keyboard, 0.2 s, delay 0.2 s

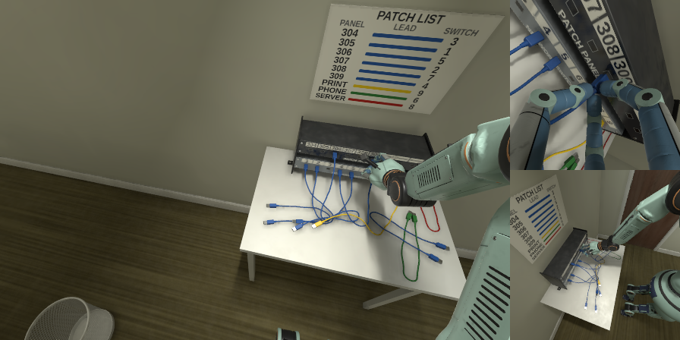R 410 588 477, 17 60 78, 90 -42 13, 8, tips 0 -11 146, 13 8 146, -8 3 146. Base. Camera 758, 0 78 62, 100 0 0

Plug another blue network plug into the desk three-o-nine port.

> d2 w6 x1 thumb 0 -2 4 middle -3 7 4
